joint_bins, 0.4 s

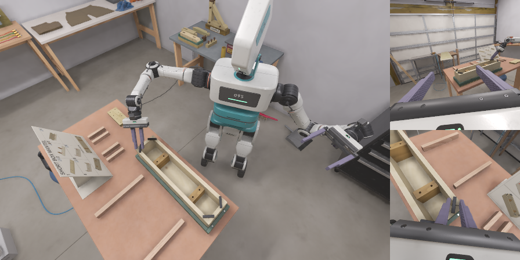R joints 121 99 -119 108 -87 58 -12, 470 -466 149, 55 20 -81, 34 -94 0, 26. L joints -6 37 64 119 -60 90 -35, 352 372 341, 67 -74 -7, -74 -68 1, 128. Torso joints 361. Base. Camera 857 22 1015, -55 -21 -81, -32 95 -2

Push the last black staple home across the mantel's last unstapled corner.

137 138 163 133 138 172 126 52 128 128 128 128 128 128 128 255 128 128 128 128
